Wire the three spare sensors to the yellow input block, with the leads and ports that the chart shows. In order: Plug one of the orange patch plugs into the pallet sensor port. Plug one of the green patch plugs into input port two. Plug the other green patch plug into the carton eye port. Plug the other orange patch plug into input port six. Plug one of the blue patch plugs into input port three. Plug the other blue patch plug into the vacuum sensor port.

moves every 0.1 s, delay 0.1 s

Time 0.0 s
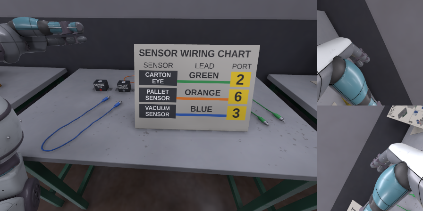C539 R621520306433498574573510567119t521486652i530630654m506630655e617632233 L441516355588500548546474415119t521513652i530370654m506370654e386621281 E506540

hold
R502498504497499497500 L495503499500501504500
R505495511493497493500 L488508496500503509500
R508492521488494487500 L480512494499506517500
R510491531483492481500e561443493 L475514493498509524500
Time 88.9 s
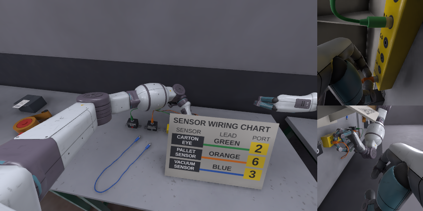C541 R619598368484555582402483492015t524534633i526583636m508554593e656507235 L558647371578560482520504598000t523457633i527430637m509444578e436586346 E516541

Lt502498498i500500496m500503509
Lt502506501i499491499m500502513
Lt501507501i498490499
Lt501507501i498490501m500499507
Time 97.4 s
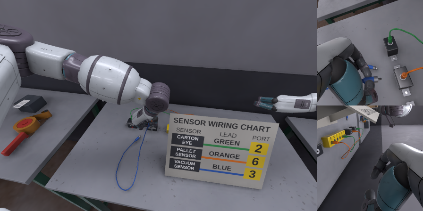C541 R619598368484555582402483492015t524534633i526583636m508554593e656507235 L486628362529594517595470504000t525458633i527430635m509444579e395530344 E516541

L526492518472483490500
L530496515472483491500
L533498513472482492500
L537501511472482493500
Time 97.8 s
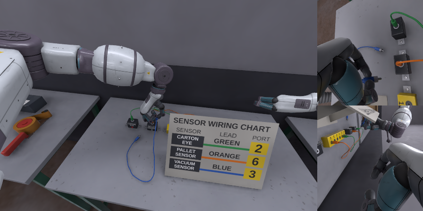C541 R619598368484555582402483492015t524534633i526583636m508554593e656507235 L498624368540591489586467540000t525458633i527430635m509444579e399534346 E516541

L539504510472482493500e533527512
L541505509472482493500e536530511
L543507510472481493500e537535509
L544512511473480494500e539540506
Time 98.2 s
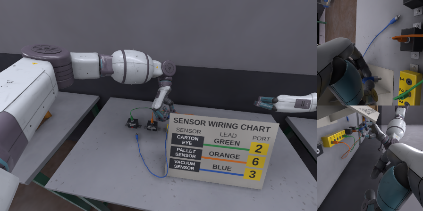C541 R619598368484555582402483493015t524534633i526583636m508554593e656507235 L514625370554578467569482571000t525458633i527430635m509444579e412544350 E516541

L543519510473480495500
L536529509476482496500
L526537507480485496500
L514536504487489497500
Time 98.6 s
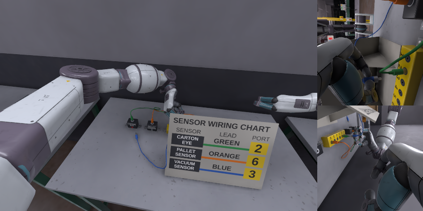C541 R619599368484555582402483493015t524534633i526583636m508554593e656507235 L531633374568561458547507588000t525458633i527430635m509444579e429561352 E516541

L506528501492493498500
L501516499497496499500
Lt501493497i501506498
L500501500t501494497i501505498
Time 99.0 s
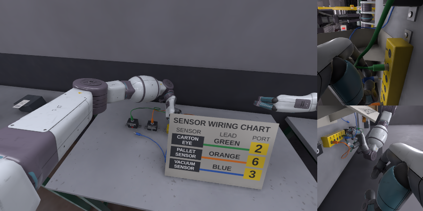C541 R619598368484555582402483492015t524534633i526583636m508554593e656507235 L534642375573555459540516590000t525458633i527430635m509444579e435573350 E516541

Lt501496498i501504499
hold
hold
Lm500500501
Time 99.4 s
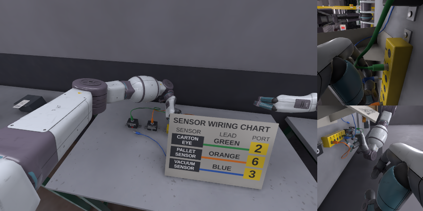C541 R619598368484555582402483492015t524534633i526583636m508554593e656507235 L534642375573555459540515591001t526458633i528430636m509444579e434573350 E516541

hold
hold
hold
hold
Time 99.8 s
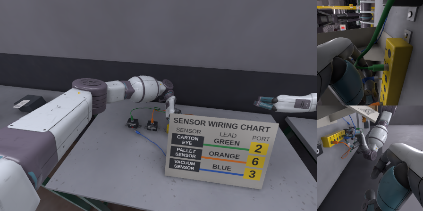C541 R619598368484555582402483492015t524534633i526583636m508554593e656507235 L534642375573555459540515591001t526458633i528430636m509444580e434573350 E516541

hold
L500501499501500498500t501495498i501505498
L499503498502500496500t501494498i501505497m500500499
L499504498501500496500
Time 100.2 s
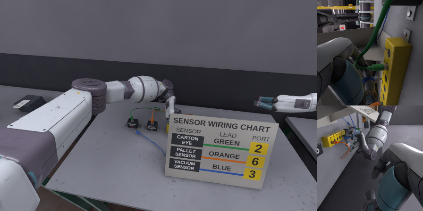C541 R619598368484555582402483492015t524534633i526583636m508554593e656507235 L534642375574554459540514591001t526458634i528430636m509444580e434573350 E516541

L500504499
L500504500
L501504500
L500504500t499494497i500506497
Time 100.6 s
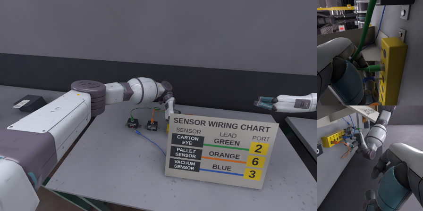C541 R619598368484555582402483492015t524534633i526583636m508554593e656507235 L534644374575552460540512591000t526458634i528430635m509444579e433575350 E516541

L500504500
hold
Lt500493497
Lt500492496i501508496
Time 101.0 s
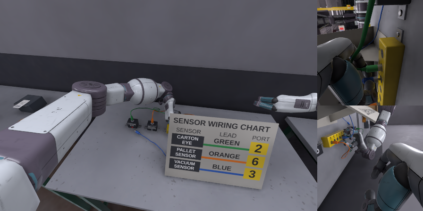C541 R619598368484555582402483492015t524534633i526583636m508554593e656507235 L534645374575552460540512591001t524458634i527430635m509444579e433576350 E516541

Lt501490496i502509496
Lt501489495i502510495
Lt502486493i503513493
Lt503480490i504518489
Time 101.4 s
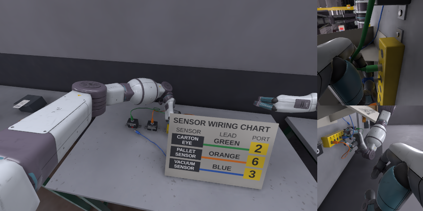C541 R619598368484555582402483492015t524534633i526583636m508554593e656507235 L534645374575552460540512591000t524458634i528431636m509444579e433576349 E516541

L500501501t502479489i503519488
L500503501t503478489i503520488
L500504500
L500507500t503478488i504520487
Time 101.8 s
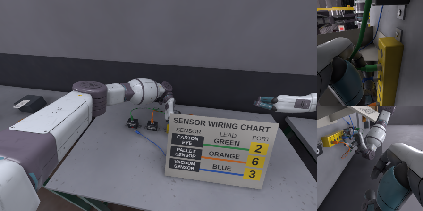C541 R619598368484555582402483492015t524534633i526583636m508554593e656507235 L534645375575552460540512591000t524457634i527431636m509444579e434576349 E516541

L500509499
L500510499
L499511500
L500512499
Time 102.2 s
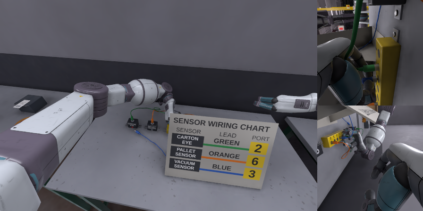C541 R619599368484555582402483492015t524534633i526583636m508554593e656507236 L534647375575552460540512591000t523457633i527430636m509444579e434577350 E516541

L500511499
hold
L500509499
hold
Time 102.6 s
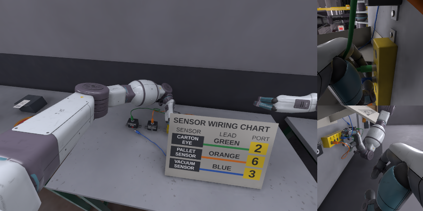C541 R619599368484555582402483492015t524534633i526583636m508554593e656507236 L534648375575552460540512591000t521456633i527430636m509444579e435578350 E516541

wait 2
L500505499
L501502500e500497501
L501500500
L501498500
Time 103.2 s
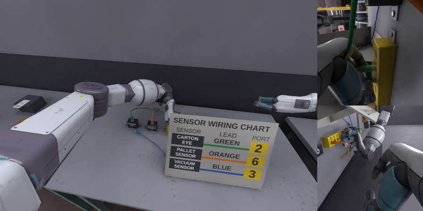C541 R619598368484555582402483492015t524534633i526583636m508554593e656507235 L534648375575553460540512591000t522456633i528430637m509444579e435577349 E516541

hold
hold
L500499500
hold
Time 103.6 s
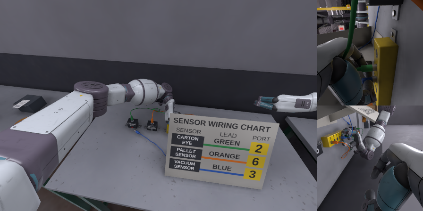C541 R619598368484555582402483492015t524534633i526583636m508554593e656507235 L534647375575552460540512591000t523457633i528430637m509444579e435576349 E516541

hold
L500500500
L500501500t504479489
Lt503485492i502514490m500501503
Lt502497497i500501496m500502509
Lt501505500i499491498m500500510
